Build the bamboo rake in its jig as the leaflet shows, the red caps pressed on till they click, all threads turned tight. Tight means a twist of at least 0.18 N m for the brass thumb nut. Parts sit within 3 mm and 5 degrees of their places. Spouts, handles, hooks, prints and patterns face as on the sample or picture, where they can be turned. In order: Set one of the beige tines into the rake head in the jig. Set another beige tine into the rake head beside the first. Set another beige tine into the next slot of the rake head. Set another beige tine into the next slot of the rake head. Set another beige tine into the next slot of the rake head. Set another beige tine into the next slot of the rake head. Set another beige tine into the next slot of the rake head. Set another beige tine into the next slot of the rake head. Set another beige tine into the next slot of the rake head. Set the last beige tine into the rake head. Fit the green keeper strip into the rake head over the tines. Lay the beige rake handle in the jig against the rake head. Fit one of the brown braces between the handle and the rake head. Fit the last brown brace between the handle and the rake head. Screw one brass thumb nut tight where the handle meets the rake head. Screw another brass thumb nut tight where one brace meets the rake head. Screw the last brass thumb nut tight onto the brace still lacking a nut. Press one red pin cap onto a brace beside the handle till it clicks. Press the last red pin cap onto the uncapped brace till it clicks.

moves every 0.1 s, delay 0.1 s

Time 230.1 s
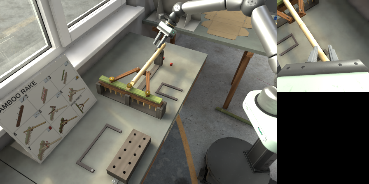C546 R527682522449580468447500585032e633611497

R534506537500491500500
R532513535500492499500
R524528527500494499500
R515542516500496500500
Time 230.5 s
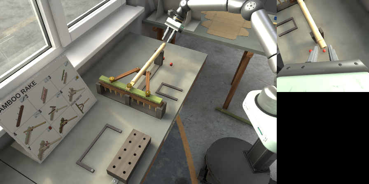C546 R542686538454580462436500577032e638620503

R507548507
R501546501
R495535496
R492522493
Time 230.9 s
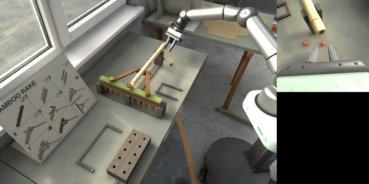C546 R545707540455580460434500575032e638632507

R494510495
hold
R500499500
hold
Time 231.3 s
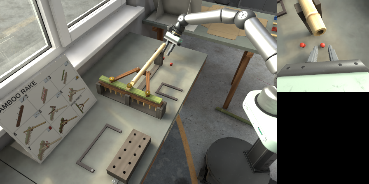C546 R543710538454580461435500576032e636634508

hold
hold
R495505494
R490511489
R491515491
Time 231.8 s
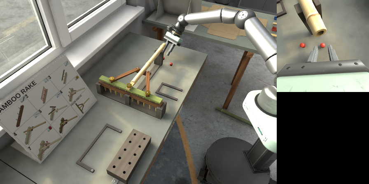C546 R542711538454580461435500576032e636634507

R495514496
R498509498
hold
hold
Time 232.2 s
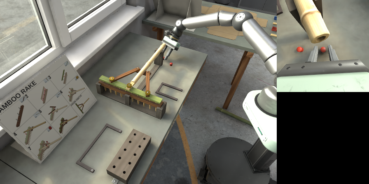C546 R539716535455580461435500576032e634637508

R500500501500500500469
hold
R500500500
hold
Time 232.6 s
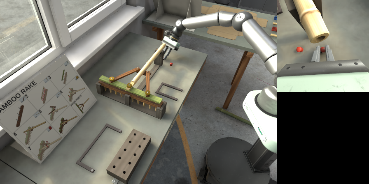C546 R539717535455580461435500576016e633637508

hold
hold
R504491503
R508481507
R514473513
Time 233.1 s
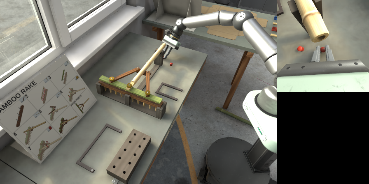C546 R540714536454580461435500576016e634636507

R517469515e513489501
R512460510499501500500
R504453503499502500500
R497450497500502500500
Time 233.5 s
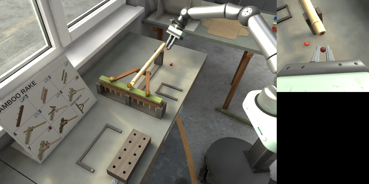C546 R546698541454580461436500577016e639630507

R494452493500502500500
R487460483500503500500
R479470473500503500500
R473483465500502500500
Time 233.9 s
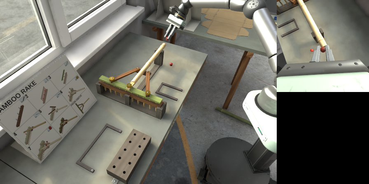C546 R541679535452580463439500579016e639618502

R470494461500502500500
R470501460500503500500
R470502460
R470503460500502500500
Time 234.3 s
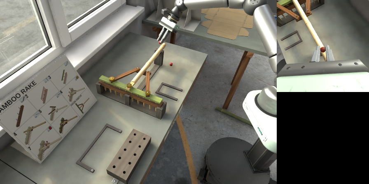C546 R530676520452580465441500581016e635610497

R470503460500503500500
R470502459
R470502459500502500500
R470502460500502500500
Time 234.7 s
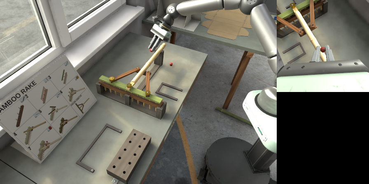C546 R515677500450580467444500583016e627606491

R471503460500502500500
R471503462500503500500e480499486
R473502464
R479501472500501501500
